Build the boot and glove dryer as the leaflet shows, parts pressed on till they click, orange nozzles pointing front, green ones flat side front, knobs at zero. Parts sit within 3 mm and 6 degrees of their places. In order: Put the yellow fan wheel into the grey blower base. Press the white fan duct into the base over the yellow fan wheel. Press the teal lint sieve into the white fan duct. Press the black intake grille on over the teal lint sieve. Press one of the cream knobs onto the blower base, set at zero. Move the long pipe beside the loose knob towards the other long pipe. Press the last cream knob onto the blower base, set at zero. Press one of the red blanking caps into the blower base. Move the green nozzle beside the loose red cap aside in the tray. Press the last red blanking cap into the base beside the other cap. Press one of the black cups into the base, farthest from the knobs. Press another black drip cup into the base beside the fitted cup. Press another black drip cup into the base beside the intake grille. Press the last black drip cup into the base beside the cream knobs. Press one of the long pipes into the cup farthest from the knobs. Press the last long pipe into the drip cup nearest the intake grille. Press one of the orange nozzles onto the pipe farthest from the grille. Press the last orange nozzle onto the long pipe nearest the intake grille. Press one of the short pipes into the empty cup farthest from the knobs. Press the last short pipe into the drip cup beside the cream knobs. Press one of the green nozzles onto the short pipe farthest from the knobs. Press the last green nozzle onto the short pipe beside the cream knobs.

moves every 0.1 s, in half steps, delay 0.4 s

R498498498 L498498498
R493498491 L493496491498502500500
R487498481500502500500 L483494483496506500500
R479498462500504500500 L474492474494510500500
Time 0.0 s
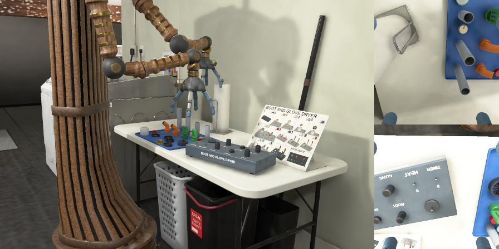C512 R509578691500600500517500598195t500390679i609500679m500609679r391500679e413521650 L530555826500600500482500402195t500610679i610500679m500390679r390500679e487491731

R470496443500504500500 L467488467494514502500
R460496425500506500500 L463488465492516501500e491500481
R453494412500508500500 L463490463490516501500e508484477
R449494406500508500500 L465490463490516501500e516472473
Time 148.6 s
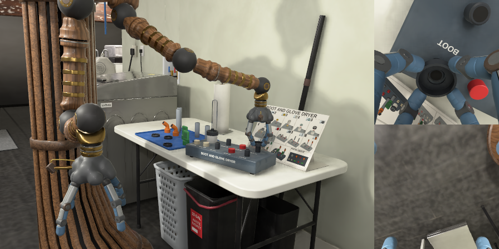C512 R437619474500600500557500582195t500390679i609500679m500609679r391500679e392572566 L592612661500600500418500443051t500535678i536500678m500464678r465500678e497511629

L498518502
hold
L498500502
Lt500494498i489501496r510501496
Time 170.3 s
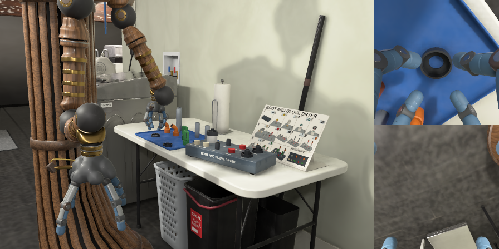C512 R437619475500600500557500582195t500390679i609500679m500609679r391500679e393572566 L449625801500600500418500443066t500543679i542500679m500457679r457500679e470559700

L498532500
L498540500
L498540500e498502496
L498532500e500500498
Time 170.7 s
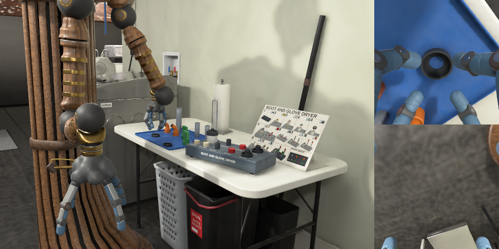C512 R437619474500600500557500582195t500390679i609500679m500609679r391500679e393572566 L449625801500600500418500443066t500543679i542500679m500457679r457500679e470559700

L498520498
L498510500
hold
hold
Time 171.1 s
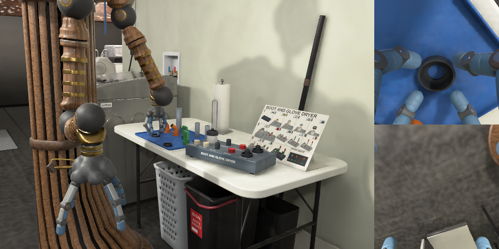C512 R437619475500600500557500582195t500390679i609500679m500609679r391500679e393572566 L449634801500600500418500443066t500543679i542500679m500457679r457500679e469560699

Lt500497500i497500500m500503500r503500500
Lt500495500i495500500m500506500r505500500
Lt500495500i494500500r505500500
Lt500495500i494500500m500506500r505500500
Lt500495500m500505500r505500500
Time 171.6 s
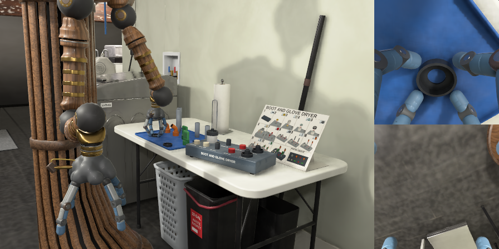C512 R437619475500600500557500582195t500390679i609500679m500609679r391500679e393572566 L449636801500600500418500443066t500543679i542500679m500458679r457500679e468560699

Lt500497499i496500498m500505498r504500498
Lt500495497i491500496m500509496r508500496
Lt500492496i488500494m500512494r512500495
hold
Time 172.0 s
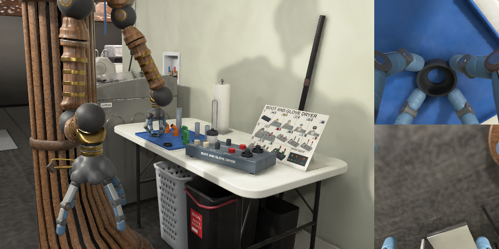C512 R437619474500600500557500582195t500390679i609500679m500609679r391500679e393572566 L449636801500600500418500443054t500537679i536500680m500463680r463500679e468560699

Lt500493497r511500496
Li490500496m501510496
hold
hold
L498486498
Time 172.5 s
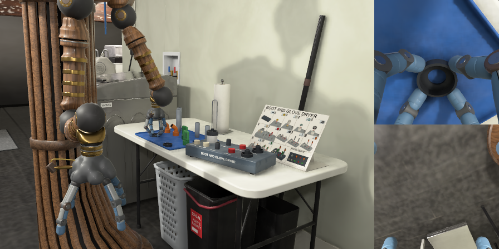C512 R437619475500600500557500582195t500390679i609500679m500609679r391500679e393572566 L449636801500600500418500443052t500536679i535500678m500465678r464500678e468560699

L500470496
L504448494
L511430489e521490492
L522416478500502500500e527486484
L533414467e530486474
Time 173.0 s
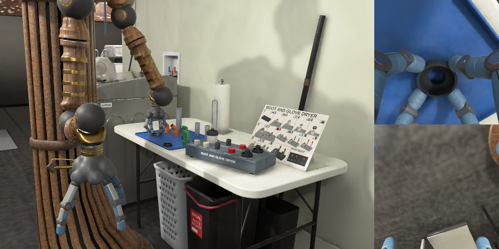C512 R437619475500600500557500582195t500390679i609500679m500609679r391500679e393572566 L449634801500600500418500443052t500536678i535500678m500465678r464500678e468560699

L548432450498502500500e530484456
L563454437498504500500e531480438
L572470428e530478426
L574478424498502500500e531476420
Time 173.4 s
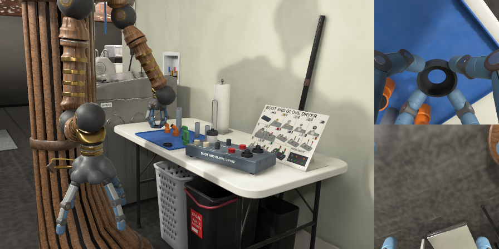C512 R437619475500600500557500582195t500390679i609500679m500609679r391500679e392572566 L453618797500600501418500443052t500536678i535500678m500465678r464500678e472558696

L575482422498504500500e527472420
L575482422
L576482424498504500500
L576482424
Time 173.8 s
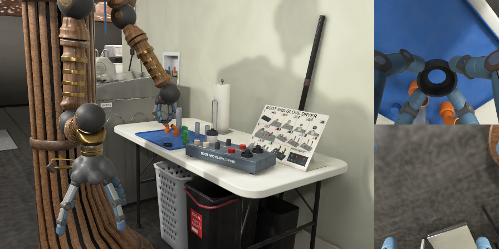C512 R437619474500600500557500582195t500390679i609500679m500609679r391500679e392572566 L467609783500600501416501445052t500536678i535500678m500465678r464500678e478554683

L574482424498502502500
L576482424498504502500e512462429
L576482424498504500500
L574482424498504500500
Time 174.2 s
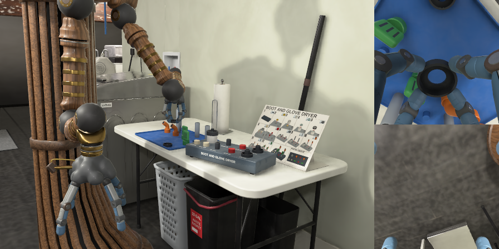C512 R437619474500600500557500582195t500390679i609500679m500609679r391500679e392572566 L484605766500600501415501447052t500536678i535500678m500465678r464500678e483548665

L574480426
L574480426498502500500
L574482424498504500500e500460446
L574482426e498460448
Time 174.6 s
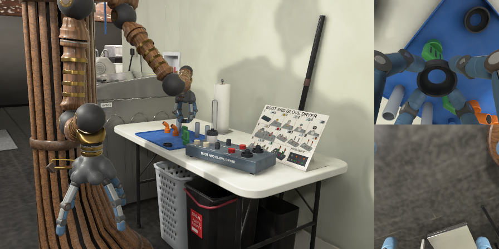C512 R437619474500600500557500582195t500390679i609500679m500609679r391500679e392572566 L500601749500600501414500449052t500536678i535500678m500465678r464500678e485540648

L576482426498504498500e498464454
L576486426498504498500e497466458
L574490426500504500500i490501496r511499495
L574494426
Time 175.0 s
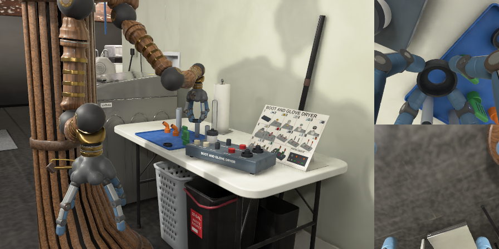C512 R437619474500600500557500582195t500390679i609500679m500609679r391500679e392572566 L517597732500600500413500451052t500536678i535500678m500465678r464500678e484532635

L576498424498504498500
L576502426498504498500
L572516428e503476482
L568530433500502498500e503484488
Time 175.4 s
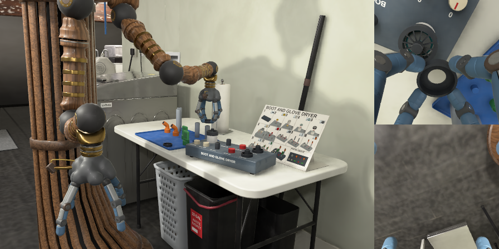C512 R437619474500600500557500582195t500390679i609500679m500609679r391500679e392572566 L534594715499600500411500454052t500536678i535501678m500465678r464500678e483525626

L552546448500504498500
L535556465
L517550483
L504534496
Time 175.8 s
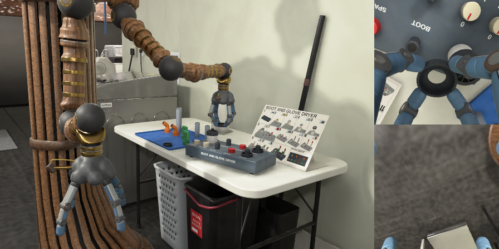C512 R437619474500600500557500582195t500390679i609500679m500609679r391500679e392572566 L551596698500600500411500455052t500536678i535501678m500465678r464500678e482520621

L498518502
hold
hold
hold
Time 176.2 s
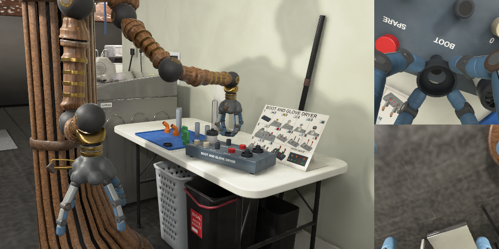C512 R437619474500600500557500582195t500390679i609500679m500609679r391500679e392572566 L558607691500600500410500457052t500536678i535501678m500465678r464500678e482521621

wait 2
L498498504
hold
L498500504
Li490500496r510500496
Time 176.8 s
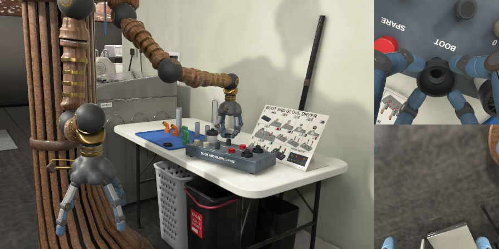C512 R437619474500600500557500582195t500390679i609500679m500609679r391500679e392572566 L558609691500600500410500457052t500536678i535501678m500465678r464500678e481522622

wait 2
L500504502498500502500
L500510502
L500516504
L500520504
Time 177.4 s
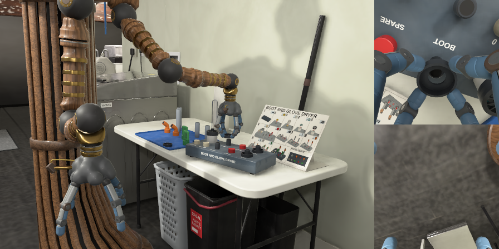C512 R437619474500600500557500582195t500390679i609500679m500609679r391500679e392572566 L558609691500600500410500457052t500536678i536501678m500465678r464500678e481523622

L498526502e503504508
L498532502
L498534502
L498532502
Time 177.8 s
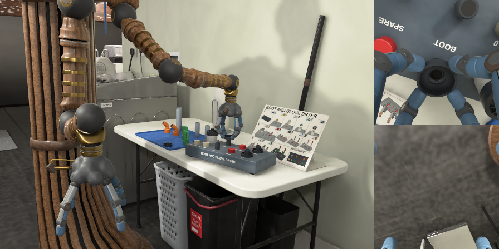C512 R437619474500600500557500582195t500390679i609500679m500609679r391500679e392572566 L558611691499600499410499457052t500536678i536501678m500465678r464500678e482523623

L498518502
hold
hold
L498498502t500494497i492499497m500507497r507500497
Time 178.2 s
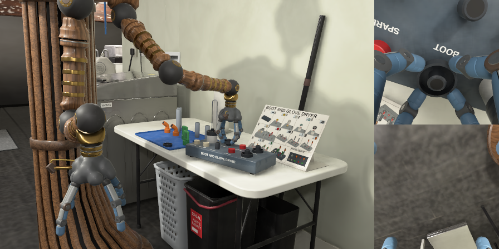C512 R437619474500600500557500582195t500390679i609500679m500609679r391500679e392572566 L558618691499600499410499457052t500536678i536501678m500465678r464500678e482525625

L498496502t500498499i497500499m500503499r502500499
Lt500501500i501500500m500499500r499500500
Lt500502500r499500500
Lt500502500i502500500m500499500r498500500
Lt500502500i502500500m500498500r498500500
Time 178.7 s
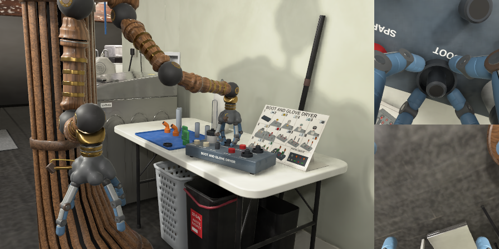C512 R437619474500600500557500582195t500390679i609500679m500609679r391500679e392572566 L558620691499600499410499457052t500536678i536501678m500465678r464500678e481526626

Lt500504500i505500500m500494500r495500500
L500498502t500504500i505500500
hold
Lt500502500m500498500r498500500
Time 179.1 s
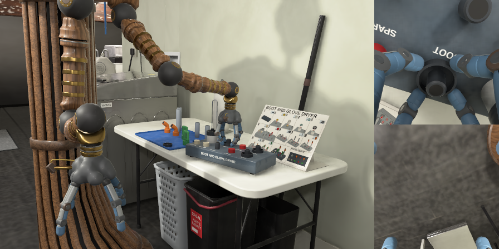C512 R437619474500600500557500582195t500390679i609500679m500609679r391500679e392572566 L558620691500600499410499457056t500538678i538500679m500463679r462500678e481526626

hold
hold
hold
L498488502
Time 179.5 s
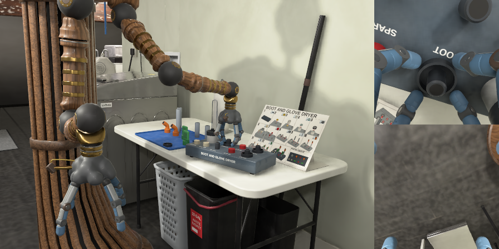C512 R437619474500600500557500582195t500390679i609500679m500609679r391500679e392572566 L558619691500600499410499457066t500543678i543500679m500457679r458500678e482526626

L498472502
L496450502
L494432505t500498500i499500500m500502500r501500500e509472483
L485420513500502500500t500499500i497500499m500503499r502500500e510470481
L470416520500506502500t500496499i492500498m500508498r507500498e503476482
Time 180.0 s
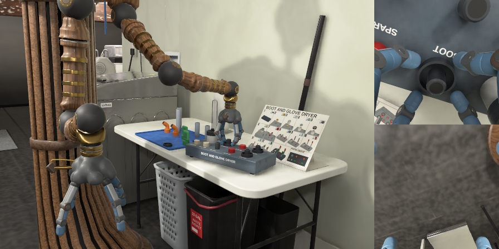C512 R437619474500600500557500582195t500390679i609500679m500609679r391500679e392572566 L558618691500600499410499457067t500544678i543500679m500457679r457500678e481526625

L449434530500510502500t500501500i500499500m500501500r500500501e493494489
L430458543500514502500t500497499i497500499m500503499r503500499e484512495
L415482553500518502500t500501501i503500501m500497501r498500501e478526502
L409496557500520502500m500497501e475534510
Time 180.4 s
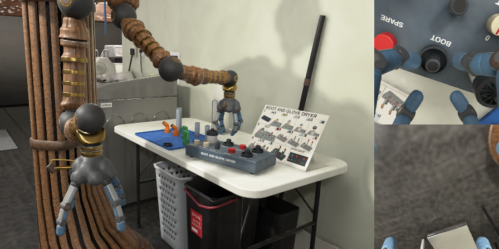C512 R437619474500600500557500582195t500390679i609500679m500609679r391500679e392572566 L556602693500600499409500458064t500542678i541500678m500459678r458500678e482521621

L407502557500520502500t500501501r498500501
L407504557500518502500
L409510555500518502500
L411520553500518502500e472542522
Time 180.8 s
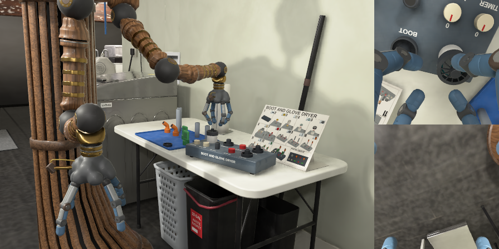C512 R437619474500600500557500582195t500390679i609500679m500609679r391500679e392572566 L540594702500600500405500469061t500541678i540500678m500461678r460500678e478522619

L411532553500518500500e472542524
L414540551500518500500e468544527
L418544552500516502500e465544531
L418546552500516502500e467540531
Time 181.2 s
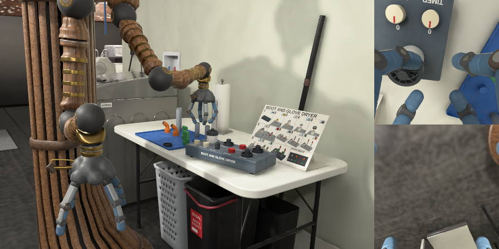C512 R437619474500600500557500582195t500390679i609500679m500609679r391500679e392572566 L521596714500600500401500483063t500542679i541500678m500459678r459500679e471532623

L418546552500518500500
L418546550500516500500
L420550548500516500500
L424554546500516500500
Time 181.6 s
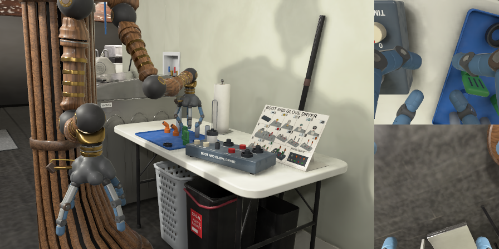C512 R437619474500600500557500582195t500390679i609500679m500609679r391500679e392572566 L502605725500600500400500497063t500542679i541500678m500459679r459500679e464541628

L433550541500514502500
L445542534500510502500
L462530525500508500500
L475518514
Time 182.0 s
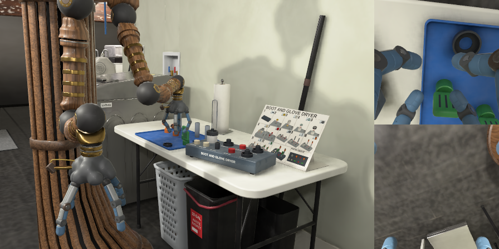C512 R437619474500600500557500582195t500390679i609500679m500609679r391500679e392572566 L485616735500600500400500510063t500542679i541500678m500459679r459500679e456550635

L487508507502502500500
L494502504
L498500502
hold
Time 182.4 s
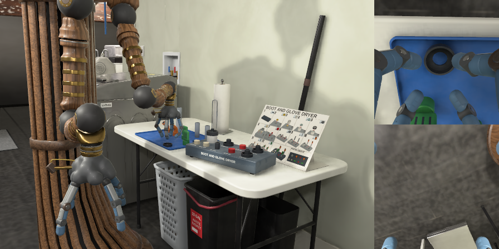C512 R437619474500600500557500582195t500390679i609500679m500609679r391500679e392572566 L474624742500600500402500517063t500542679i541500678m500459679r459500679e452555641

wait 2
L500516502
L500530502498500500500
L500536502
L500534502
